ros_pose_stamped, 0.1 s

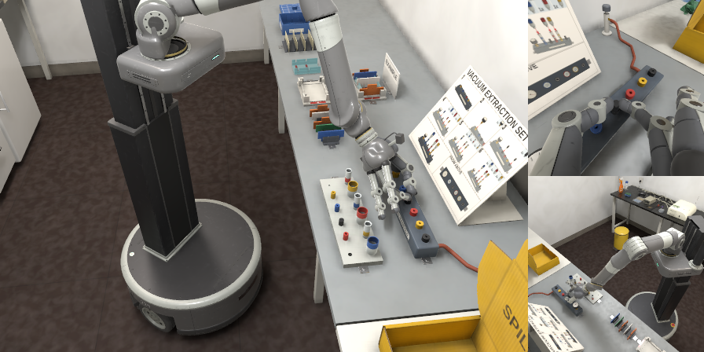R 808 94 80, 79 -15 -59, -17 -98 2, 6, tips 0 -16 175, 30 108 171, 0 14 177, -30 103 173. Base. Camera 1005 -918 1006, -42 62 -67, 84 54 -3
pose: {position: {x: 0.8078, y: 0.0941, z: 0.0804}, orientation: {x: 0.890, y: -0.072, z: 0.448, w: 0.050}}
gripper: {position: 0.0063}
thumb: {thumb_x: 0.0000, thumb_y: -0.0157, thumb_z: 0.1748}
index: {index_x: 0.0303, index_y: 0.1076, index_z: 0.1706}
middle: {middle_x: 0.0000, middle_y: 0.0139, middle_z: 0.1772}
ring: {ring_x: -0.0303, ring_y: 0.1034, ring_z: 0.1732}
base: {forward: 0.0000, left: 0.0000, turn_left: 0.000}

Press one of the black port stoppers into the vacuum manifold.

pose: {position: {x: 0.8079, y: 0.0942, z: 0.0803}, orientation: {x: 0.889, y: -0.072, z: 0.449, w: 0.049}}
gripper: {position: 0.0019}
thumb: {thumb_x: 0.0000, thumb_y: -0.0172, thumb_z: 0.1748}
index: {index_x: 0.0303, index_y: 0.1078, index_z: 0.1707}
middle: {middle_x: 0.0000, middle_y: 0.0139, middle_z: 0.1773}
ring: {ring_x: -0.0303, ring_y: 0.1050, ring_z: 0.1726}
